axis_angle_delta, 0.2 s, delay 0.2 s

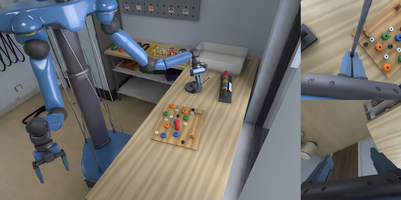R 548 -417 241, 35 -15 -93, 3 99 -15, 94. L 488 616 161, 44 -18 -88, -33 -95 3, 7. Base. Camera 1205 -366 1003, -62 47 -63, 64 77 -6

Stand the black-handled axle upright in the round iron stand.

right position: 0.0 0.0 0.0
left position: -5.3 5.5 3.3; rotation: -0.31 -0.86 0.41 17.5; gripper: 0.0
base: 0.0 0.0 0.0
